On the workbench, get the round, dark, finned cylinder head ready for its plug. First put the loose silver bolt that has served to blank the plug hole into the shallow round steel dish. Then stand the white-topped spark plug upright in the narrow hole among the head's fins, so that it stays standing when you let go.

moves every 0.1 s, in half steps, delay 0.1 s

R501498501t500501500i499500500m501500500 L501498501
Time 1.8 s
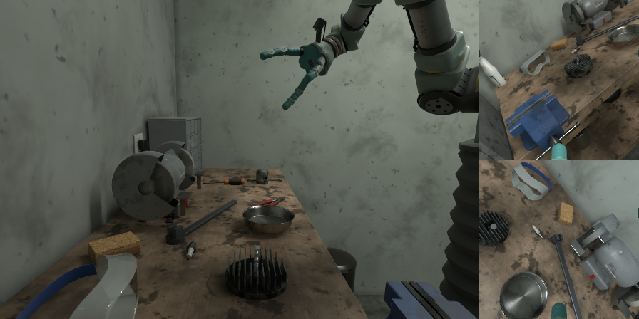C509 R528480428426553458450499587142t500418647i571541647m429541647e574426388 L605513321414512549548488587142t500582647i571459647m429459647e699560299

R502508496501498499500t500509500i492496500m508496500
R501526489503496497500t500512500i490494500m510494500
R501548477503492494500t500511500i491494500m509494500
R500568470506490492500t500508499i491495499m509495499
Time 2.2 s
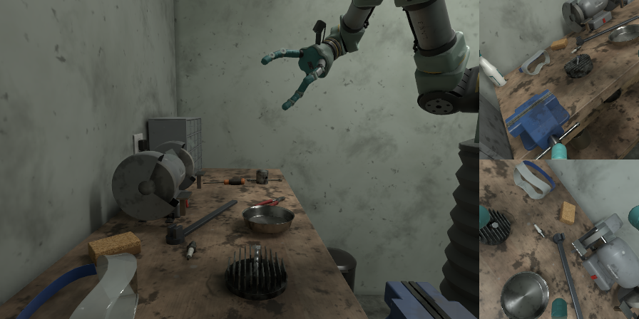C509 R528481428427554458449499586132t500426647i564537647m436537647e573427387 L605513321414512549548488587142t500582647i571459647m429459647e699560299

R499584460508486490500t500506500i491495500m509495500
R500598455509484489500t500505500i491495500m509495500
R498604450509484489500t500506500i490494500m510494500
R498608450509484486500t500507500i490494500m510494500e477594451
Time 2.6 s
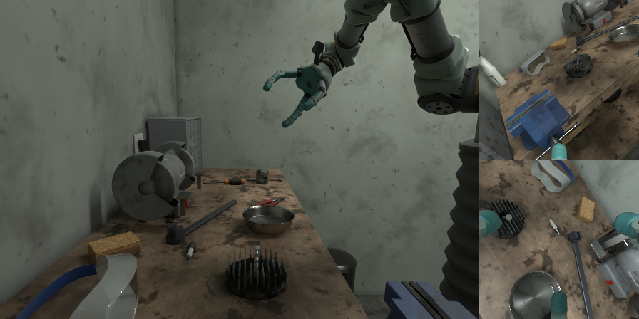C509 R528498420434560454442499581108t500436647i552530647m448530647e569436382 L605513321414512549548488587142t500582647i571459647m429459647e699560299

R500608449509482486500t500508500i490494500m510494500
R498610448509482486500t500508500i490494500m510494500
R500608449511482488500t500508500i490494500m510494500
R498606450511484488500t500508500i490494500m510494500
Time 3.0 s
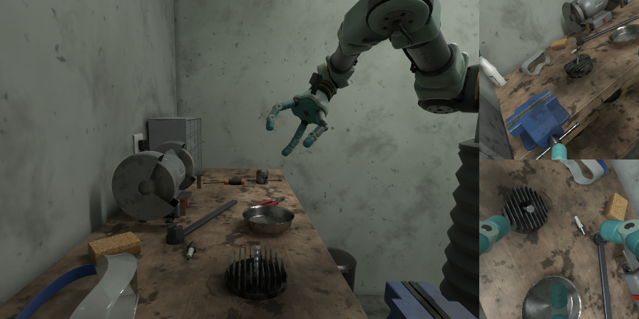C509 R527517410445568452434499575083t500445647i541523647m459523647e565452375 L605513321414512549548488587142t500582647i571459647m429459647e699560299

R500594455509486489500t500508500i489494500m511494500
R501580462506488492500t500511500i489494500m511494500
R501554475503492494500t500512500i489494500m511494500
Rt500512500i495497500m505497500
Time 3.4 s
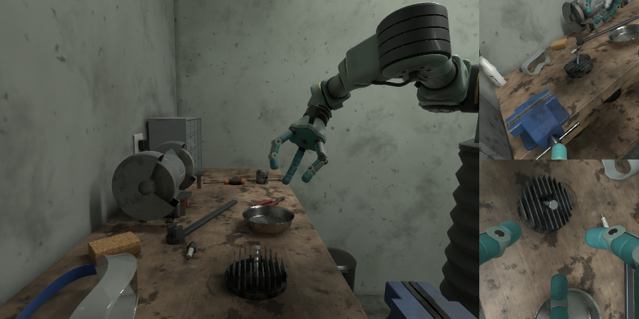C509 R527534402453574451428500569057t500456647i529517647m471517647e567472366 L605513321414512549548488587142t500582647i571459647m429459647e699560299

Rt500512500i495497500m505497500
Rt500512500
Rt500507498i489493496m511493496
Rt500503500i499499500m501499500
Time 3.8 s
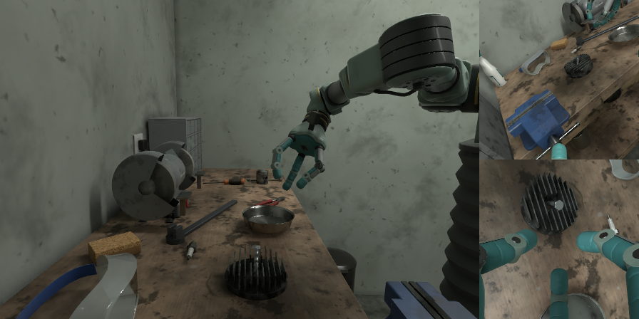C509 R527536401454574451427500568038t500471647i523513647m477513647e568476364 L605513321414512549548488587142t500582647i571459647m429459647e699560299

Rt500502500
hold
R501494504
Ri501501500m499501500
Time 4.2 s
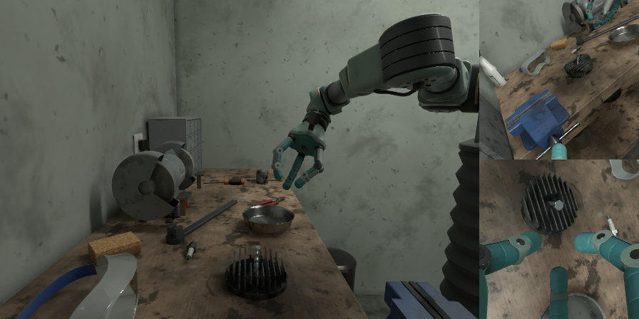C509 R527536401454574451427500568034t500473647i521512647m479512647e568476364 L605513321414512549548488587142t500582647i571459647m429459647e699560299

hold
R503498503
R503498503
hold
R500500500501496499500
R490508492507486499500e506512492
R480518483513474496500e509524486
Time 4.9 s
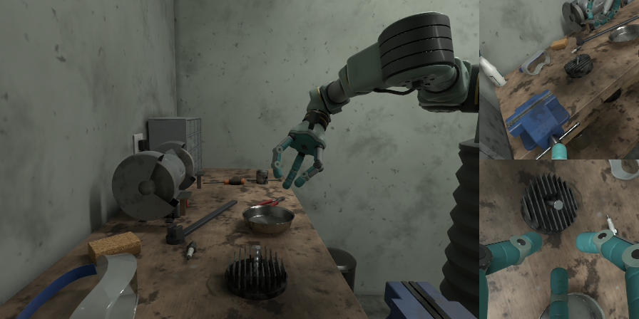C509 R527536402455574451427500568036t500474647i522513647m478513647e567476365 L605513321414512549548488587142t500582647i571459647m429459647e699560299

R472528474520466495500e512532486
R466532468522460494500e511542488
R463534468523458493500
R463534468523456493500
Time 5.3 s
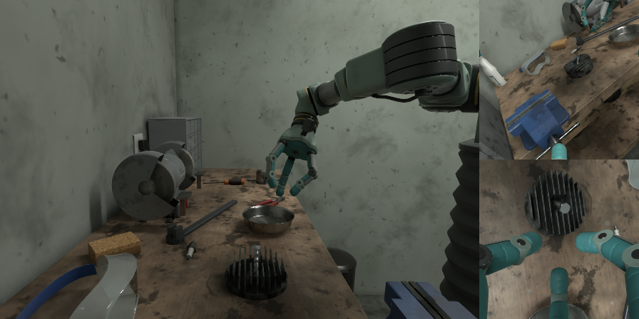C509 R522540398466580451416496554036t500474647i522513647m478513647e568479363 L605513321414512549548488587142t500582647i571459647m429459647e699560299

R463534468524458494500
R465534467523458496500
R465534467523458496500
R465532467522458494500
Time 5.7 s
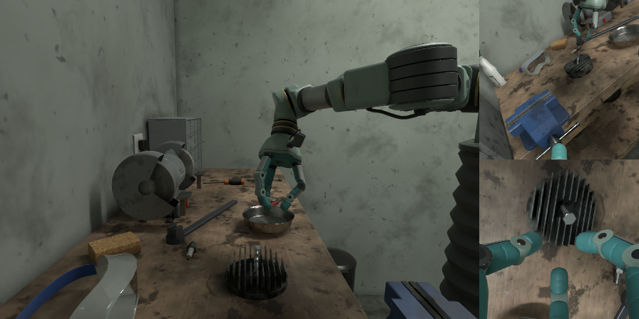C509 R516547392482588456404495529036t500474647i522513647m478513647e569487362 L605513321414512549548488587142t500582647i571459647m429459647e699560299

R469530471520462495500
R474524477516470497500
R485514486510482499500
R495504494504492499500
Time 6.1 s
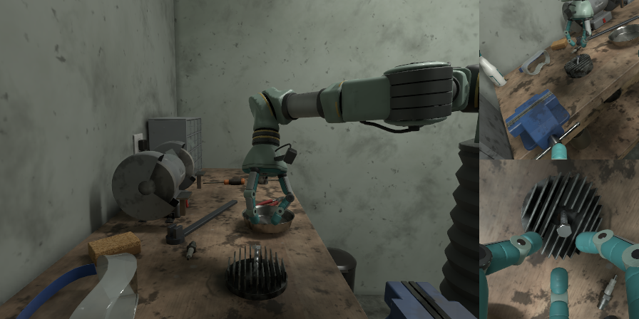C509 R511553386494593465400496505036t500474647i522513647m478513647e568492363 L605513321414512549548488587142t500582647i571459647m429459647e699560299

hold
hold
hold
R499510496504506499500i499500500m501500500
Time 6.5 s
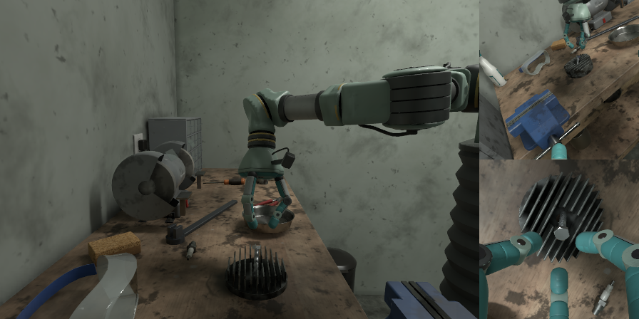C509 R510554386496594467400497502036t500474647i522513647m478513647e568493364 L605513321414512549548488587142t500582647i571459647m429459647e699560299

R498524489510514496500t500506498i493496497m507496497
R497536484513518494500t500503500i498499500m502499500
R497536484513516494500t500507498i492495497m508495497
R498532486509512495500t500499501i502501501m498501501
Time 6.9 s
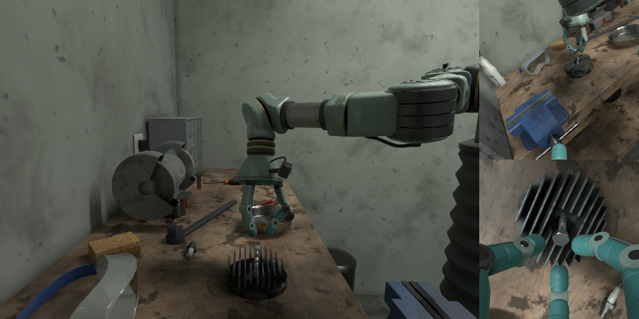C509 R509558384497596472400499509028t500478646i519511646m481511646e570498363 L605513321414512549548488587142t500582647i571459647m429459647e699560299

R499528490
R500522494
R500514497
R501508499
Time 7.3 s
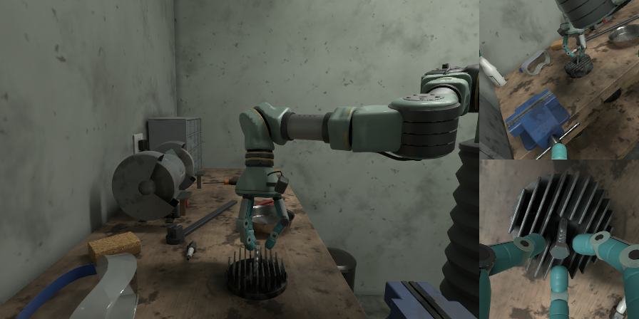C509 R509564382497597475401501513030t500477646i520512646m480512646e572504363 L605513321414512549548488587142t500582647i571459647m429459647e699560299

hold
hold
hold
R501496504503500500500t500504500i497498500m503498500
Rt500505500
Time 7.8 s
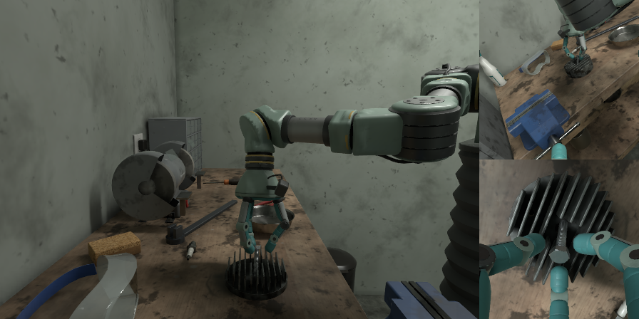C509 R509565382497597475401500513030t500477646i520512646m480512646e572505363 L605513321414512549548488587142t500582647i571459647m429459647e699560299

Ri496498500m504498500
R501498501t500505500i496498500m504498500
Rt500505500i496498500m504498500
Ri496498500m504498500
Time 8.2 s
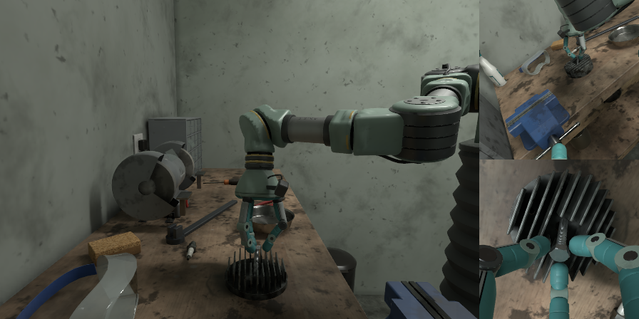C509 R509564382497597476401500513020t500483646i516510646m484509646e572505363 L605513321414512549548488587142t500582647i571459647m429459647e699560299

R503496503t500505500i496498500m504498500
R503494503t500505500i501500500m504497500
R503490503t500505498i494496497m506496497
R501484504t500514491i480488487m519489487e494484500
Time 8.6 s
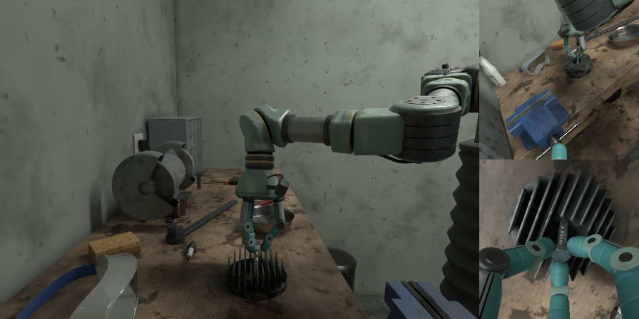C509 R509564382497597476401500513015t500487647i515509647m487508647e572505363 L605513321414512549548488587142t500582647i571459647m429459647e699560299

R501474507t500522485i470483478m527483478
R502466509t500518489i476487484m521487485
R502454511t500517490
R504444513
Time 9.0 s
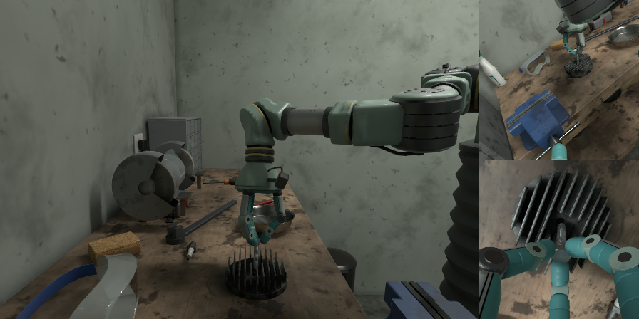C509 R509560383497597476401500513011t500488646i513507646m489507645e572501362 L605513321414512549548488587142t500582647i571459647m429459647e699560299

R503438516
R502442514
R501460510
hold
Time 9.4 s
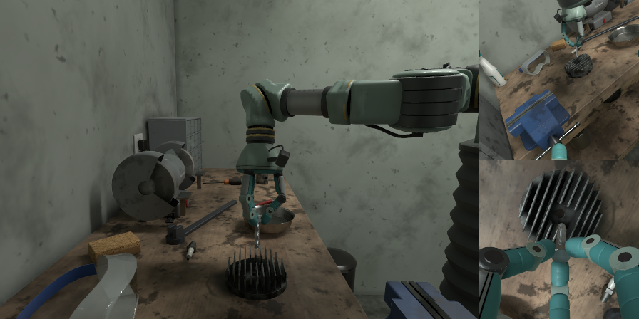C509 R509551385497597476401500513011t500488646i513507646m489507645e571494362 L605513321414512549548488587142t500582647i571459647m429459647e699560299

R503494503
hold
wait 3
R510496526497500511500
R519494551495500524500
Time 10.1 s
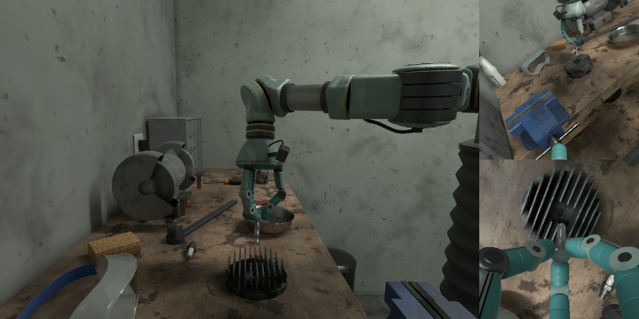C509 R509549385497597476401500513011t500488646i513507646m489507645e570492362 L605513321414512549548488587142t500582647i571459647m429459647e699560299

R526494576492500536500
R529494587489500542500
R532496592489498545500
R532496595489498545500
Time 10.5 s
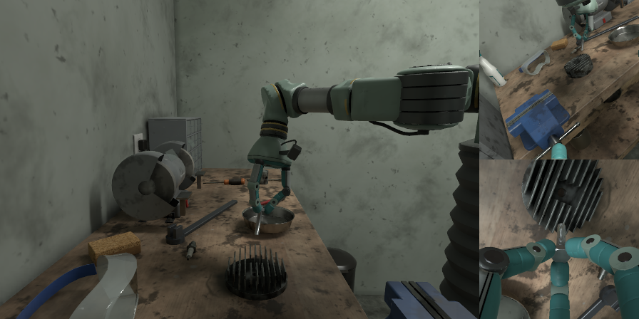C509 R512549395480594472402483513011t500488646i513507646m489507645e572493361 L605513321414512549548488587142t500582647i571459647m429459647e699560299

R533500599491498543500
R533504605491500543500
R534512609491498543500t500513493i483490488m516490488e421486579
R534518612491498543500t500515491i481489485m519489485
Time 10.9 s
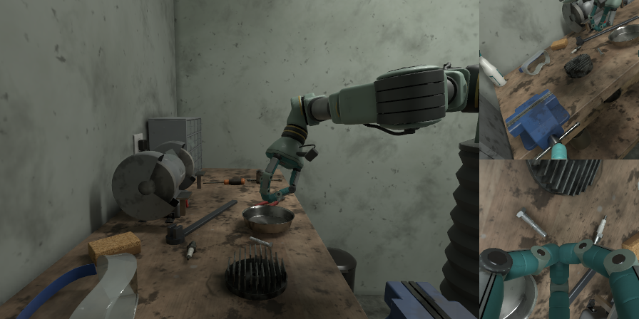C509 R516549409459585467409461514000t500494643i506503642m494503642e565493366 L605513321414512549548488587142t500582647i571459647m429459647e699560299

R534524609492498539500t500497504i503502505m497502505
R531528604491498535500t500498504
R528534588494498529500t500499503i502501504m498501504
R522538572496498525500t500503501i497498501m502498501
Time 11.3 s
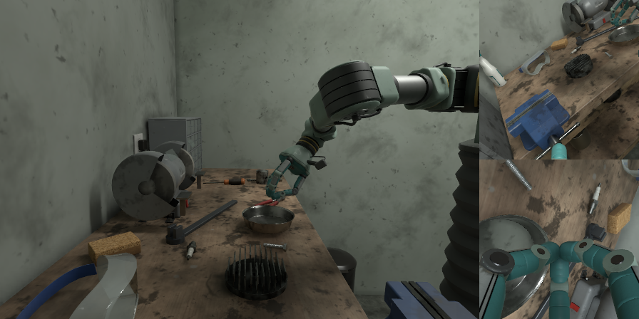C509 R522553430438568462423439517001t500492646i508505646m493505646e548489388 L605513321414512549548488587142t500582647i571459647m429459647e699560299

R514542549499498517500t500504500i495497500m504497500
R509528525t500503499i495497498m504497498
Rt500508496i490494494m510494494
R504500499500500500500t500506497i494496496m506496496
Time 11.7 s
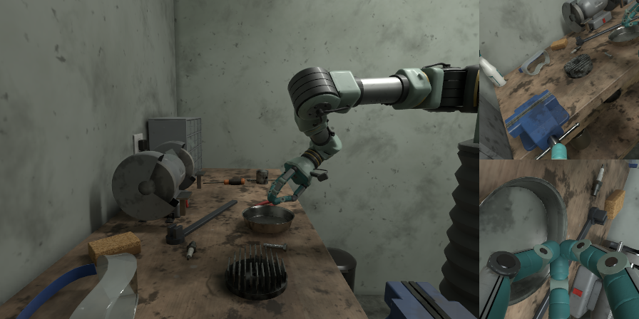C509 R524559440430559460430430518000t500493648i507504648m493504648e540489409 L605513321414512549548488587142t500582647i571459647m429459647e699560299

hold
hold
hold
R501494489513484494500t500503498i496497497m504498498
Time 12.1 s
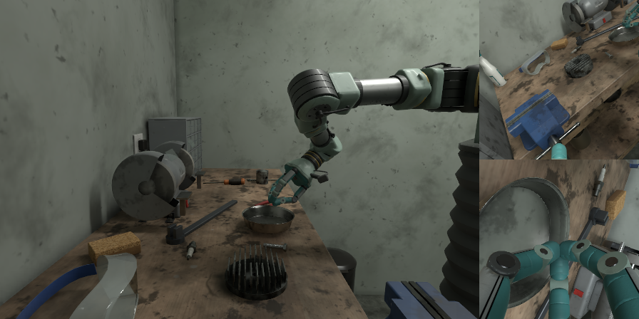C509 R524560440430559460430430518000t500493647i506504647m493504647e540490409 L605513321414512549548488587142t500582647i571459647m429459647e699560299

R497490473525470489500t500496499i503501499m497501499
R494486460536456483500t500487500i510506500m490506500
R492484456538454482500t500486500i512507500m488507500
R494486457538454482500
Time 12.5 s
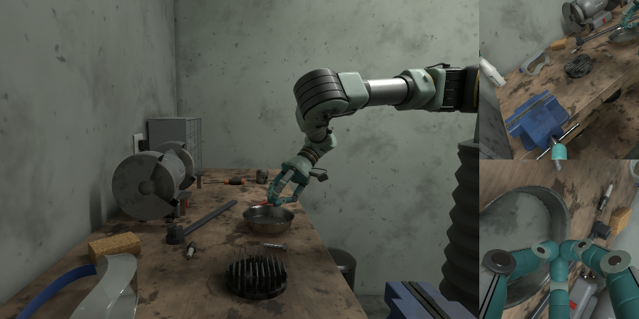C509 R524559436440568458425434500005t500489646i509505646m491505646e543491400 L605513321414512549548488587142t500582647i571459647m429459647e699560299

R494488457538456482500
R494492457538456482500
R492496456538454482500
R494500454538454482500
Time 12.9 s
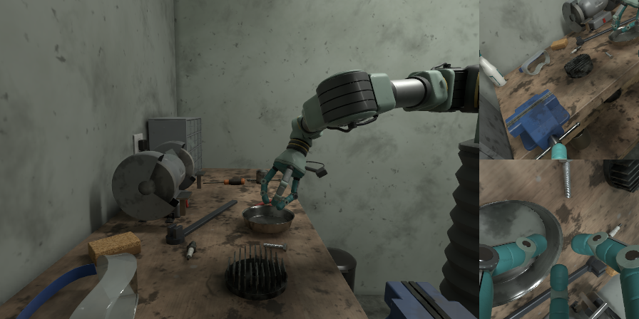C509 R523558429460583462423446465027t500479647i519511647m481511647e551493384 L605513321414512549548488587142t500582647i571459647m429459647e699560299

R494504452538454482500
R494508452538456482500
R493512450538456482500
R491518449536456481500
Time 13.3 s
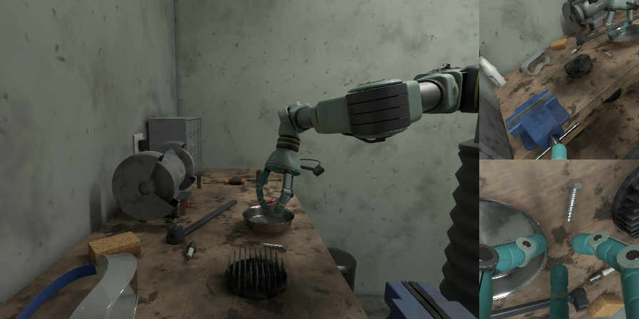C509 R522559421479594473432467434028t500478647i519511647m481511647e561498372 L605513321414512549548488587142t500582647i571459647m429459647e699560299

R493522447535456482500
R493522450533458483500
R495518459530462486500
R497510473520476490500
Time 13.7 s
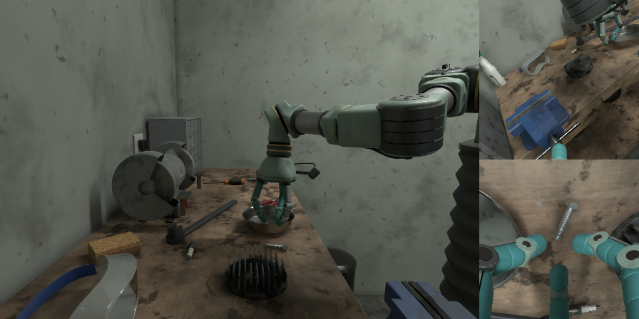C509 R521563412495600491450490414028t500478647i519511647m481511647e570504365 L605513321414512549548488587142t500582647i571459647m429459647e699560299

R499504487510488496500
hold
hold
hold
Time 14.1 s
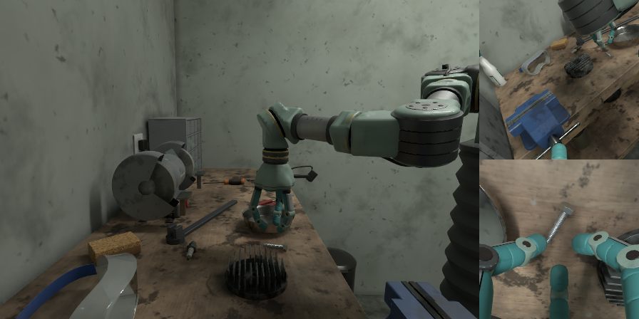C509 R520565408500600501460501408028t500478647i519511647m481511647e573507363 L605513321414512549548488587142t500582647i571459647m429459647e699560299

R503514503497498500500
R503532503497496500500
R503546503
R501546501500496500500
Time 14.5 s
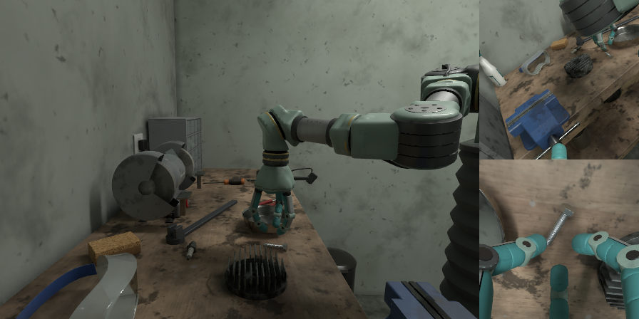C509 R520567409500600500461500408028t500478647i519511647m481511647e573509363 L605513321414512549548488587142t500582647i571459647m429459647e699560299

R501542501
R501534501
R501526501
R501518501
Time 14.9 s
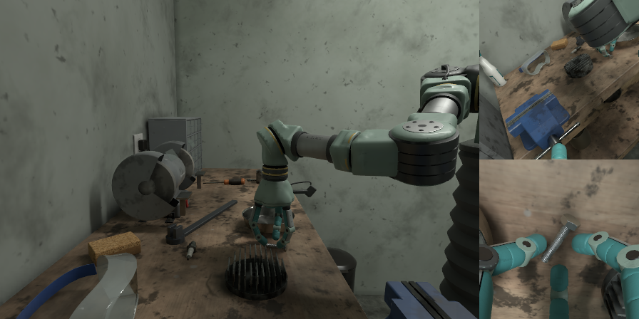C509 R520575408500600500463500407028t500478647i519511647m481511647e574515365 L605513321414512549548488587142t500582647i571459647m429459647e699560299

R501510501
hold
hold
R503500503500498500500t500505500i496498500m504498500
R503502503t500506500i495497500m505497500
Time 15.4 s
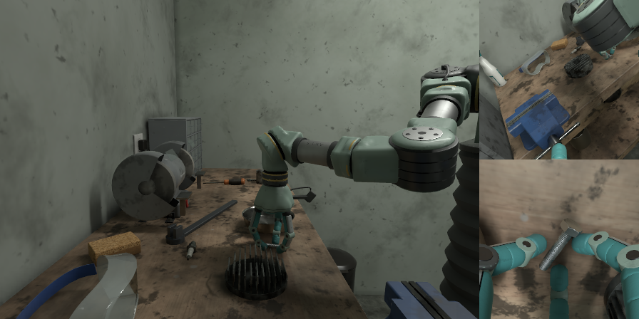C509 R520578408500600500463500407027t500478647i519511647m481511647e575517365 L605513321414512549548488587142t500582647i571459647m429459647e699560299

hold
Rt500506500i495497500m505497500
Rt500506500i495497500m505497500
Ri495497500m505497500
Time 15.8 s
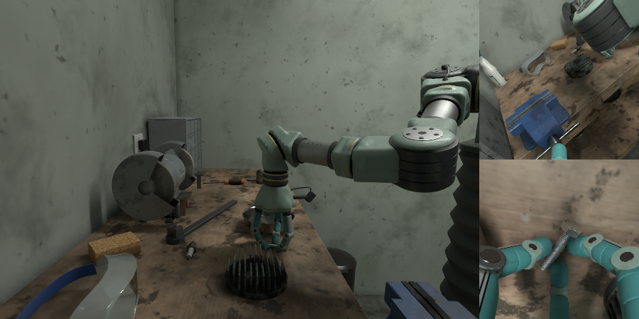C509 R520578409500600500464500407018t500484647i515509647m485509647e575517365 L605513321414512549548488587142t500582647i571459647m429459647e699560299

R501502501t500500499i494496499m505497499
R501500501i494496499m506496499
R501494501i493496499m506496499
R501486501i494496499m506496499e496484496
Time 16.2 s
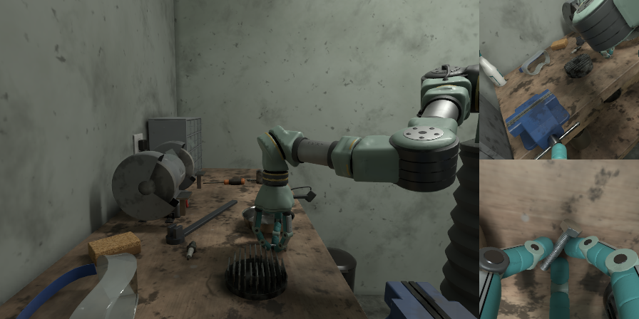C509 R520577408500600500464500407011t500484647i511507648m489507647e575517365 L605513321414512549548488587142t500582647i571459647m429459647e699560299

R501476501i494496499m506496499
R501466501t500507497i493495495m507495495
R501460501t500513494i487492490m513492490
R501456501t500517491i482489485m519489485
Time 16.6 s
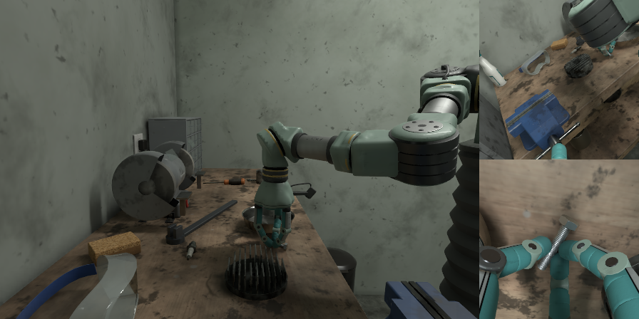C509 R520575409500600500463500407005t500484647i506504647m493504648e574514364 L605513321414512549548488587142t500582647i571459647m429459647e699560299

R501452501t500514493i484491488m517491488
R501454501t500511494i483492488m517492488
R501466501t500498503i499502502m501501502
Rt500500503i498501502m502501502
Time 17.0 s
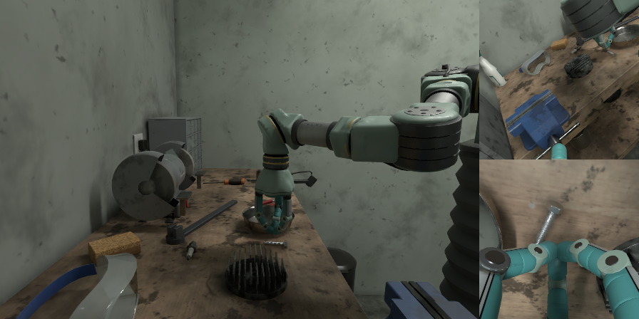C509 R520567409500600500463500407000t500491644i505501645m495501645e573508363 L605513321414512549548488587142t500582647i571459647m429459647e699560299

Rt500501502
Rt500505500
Rt500506500
Rt500506497i491496495m509496495
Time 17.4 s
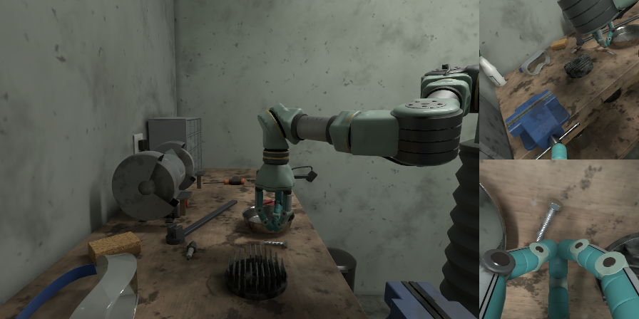C509 R520565408500600500464500407000t500490647i507503648m493503648e573506363 L605513321414512549548488587142t500582647i571459647m429459647e699560299

Rt500505497i492496496m508496496
Rt500504497i493496496m507496496
Rt500505498i493496496m507496496
Rt500495499i504503500m496503500
hold
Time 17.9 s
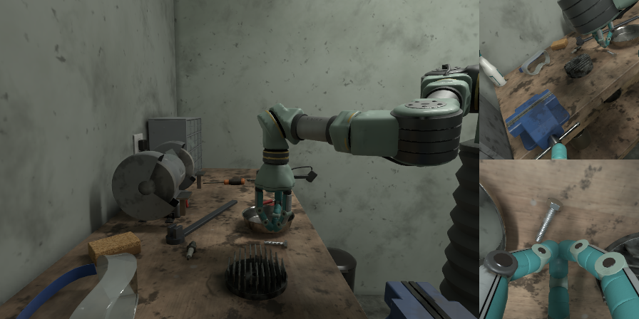C509 R520565408500600500464500407000t500492647i506503648m494503648e573506363 L605513321414512549548488587142t500582647i571459647m429459647e699560299

Rt500495499m496503500
Rt500493500i504503500m496503500
Rt500494501i504502500m496502500
Ri504502500m496502500
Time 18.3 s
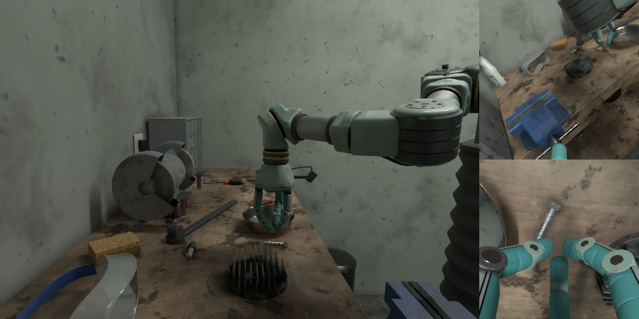C509 R520565408500600500464500407011t500484646i510506648m489506648e573506363 L605513321414512549548488587142t500582647i571459647m429459647e699560299

Ri504502500m496502500
Rt500499500i504502500m496502500
Ri504502500m496502500
Ri502501499m496502499
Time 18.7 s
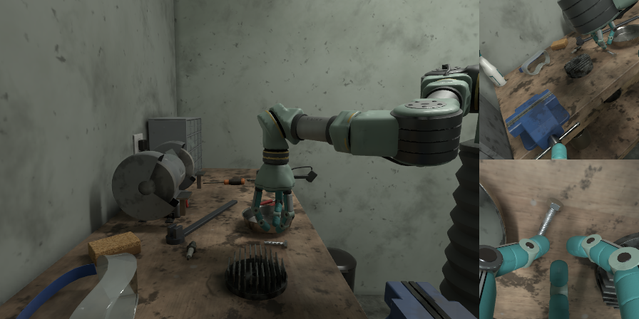C509 R520565408500600500464500407019t500481647i515509648m485509648e573506363 L605513321414512549548488587142t500582647i571459647m429459647e699560299

Rm496503499
Rm496503499
Rm496503499
Rm495503499
